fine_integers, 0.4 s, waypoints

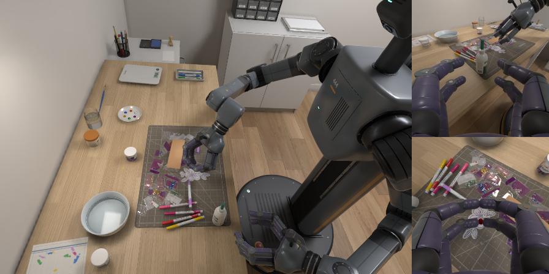R 576 34 59, 52 40 -76, 60 -80 -1, 0, tips 22 -9 155, 22 7 156, -22 13 157, -22 -13 157. L 408 293 100, 71 -62 -33, -65 -76 0, 66, tips 22 43 176, 22 -42 176, -22 -42 176, -22 42 176. Camera 624 567 834, -11 -66 -74, -99 6 10
57589,3414,5930,-26087,-8663,-9680,0,2211,-901,15547,2211,713,15553,-2211,1330,15665,-2211,-1279,15671,40826,29278,10009,21350,-7963,15152,6591,2211,4269,17611,2211,-4242,17600,-2211,-4242,17600,-2211,4245,17600

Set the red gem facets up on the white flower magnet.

58036,4647,4727,-26038,-8716,-9732,0,2211,-749,15458,2211,518,15463,-2211,904,15430,-2211,-852,15431,40223,29131,9353,21357,-8084,14998,6603,2211,4326,17625,2211,-4309,17605,-2211,-4309,17605,-2211,4309,17606
